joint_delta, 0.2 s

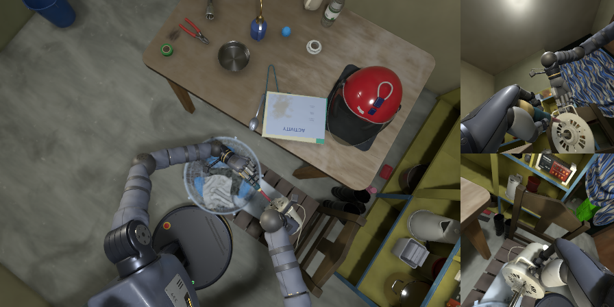R joints 99 -1 -112 82 -100 88 -27, 549 35 887, 9 23 -97, 40 -90 -17, 0, tips 16 44 123, 22 52 126, 5 47 122, -12 45 120, -27 49 110. L joints 13 48 -33 80 -2 64 65, 498 210 878, 32 -92 -24, -25 17 -95, 14, tips 23 -29 123, 23 -60 125, 5 -56 123, -10 -43 56, -22 -41 51. Torso joints 652. Camera 413 237 1897, 5 12 -99, 89 -45 -1

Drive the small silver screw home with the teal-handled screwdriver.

R495493500492500495497500t503533481i496472485m500495497r501496498l501497499 L587445488394390678357487t497469487i497516494m500511495r500500500l501500500
